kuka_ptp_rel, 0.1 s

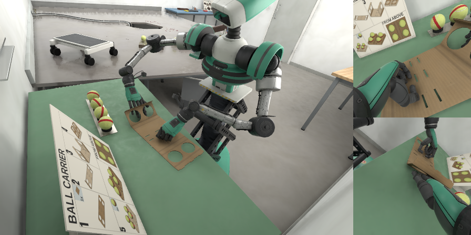R joints 64 68 -73 95 109 -57 -65, 466 -264 -5, 0 -3 -100, 19 98 -3, 29, tips 56 104 74, 27 144 97, 4 153 102, -18 145 97, -40 123 85. L joints 35 27 -50 110 16 -72 61, 495 14 -5, 1 -26 -96, -100 1 -2, 10, tips 18 -29 102, 18 -64 104, 7 -43 72, -10 -40 65, -21 -40 58. Torso joints 229. Base. Camera 954 477 613, -60 -52 -60, -71 70 10

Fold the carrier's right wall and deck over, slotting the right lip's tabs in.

R: PTP_REL {A1 0.09, A2 -0.38, A3 -0.04, A4 0.51, A5 -0.65, A6 0.21, A7 1.03}
L: GRIP(17.1)
